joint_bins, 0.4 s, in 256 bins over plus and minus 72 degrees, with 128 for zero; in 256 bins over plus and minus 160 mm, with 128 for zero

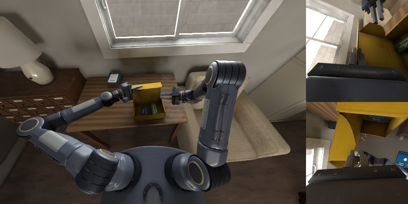R joints -11 49 -31 104 86 76 10, 500 -66 937, 22 93 -29, -94 12 -31, 14. L joints 63 69 74 115 -5 5 19, 528 85 999, 56 -82 -13, -29 -5 -96, 2. Torso joints 501. Base. Head 0 54. Camera 46 0 1504, 58 0 -81, 0 -100 0

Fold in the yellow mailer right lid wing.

123 112 127 157 153 117 55 33 128 128 128 128 128 128 128 0 129 128 128 128 128 128
